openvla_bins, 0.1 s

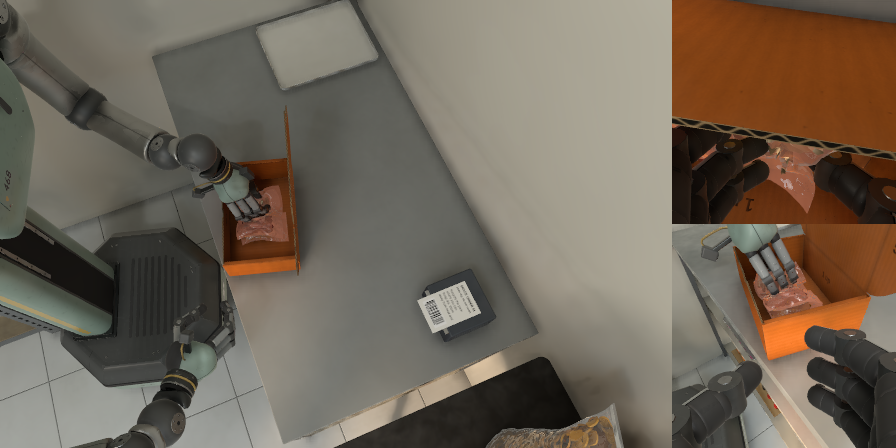R -244 177 1026, 19 -66 73, 98 17 -11, 30, tips 0 -24 144, 23 23 146, 0 23 146, -23 23 146. L -190 -51 1239, 38 40 83, -11 -88 47, 19, tips 0 19 145, 23 -24 147, 0 -17 148, -23 -17 147. Base. Camera 1929, 0 -37 -93

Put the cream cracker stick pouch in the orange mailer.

128 128 128 128 128 128 61 128 128 128 128 128 128 128 128 128 128 128 128 128 128 128 128 128 128 123 128 131 128 128 126 128 128 125 128 128 126 128 128 128 128
